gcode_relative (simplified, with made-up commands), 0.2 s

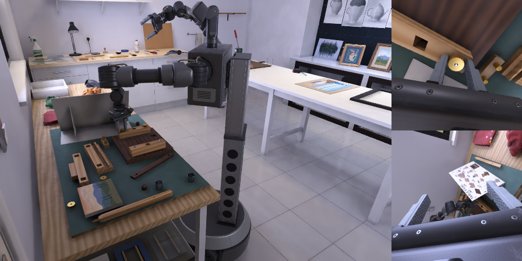R 550 -283 591, 60 62 -50, -1 -63 -78, 110. L 523 186 91, 0 -1 -100, 49 87 0, 35. Base. Camera -204 1394 736, 21 -88 -43, -97 -24 1

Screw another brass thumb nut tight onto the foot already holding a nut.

T2 G91 G1 X0.1 Y-0.4 Z0.0 A0.0 B0.0 C12.6 S17.2
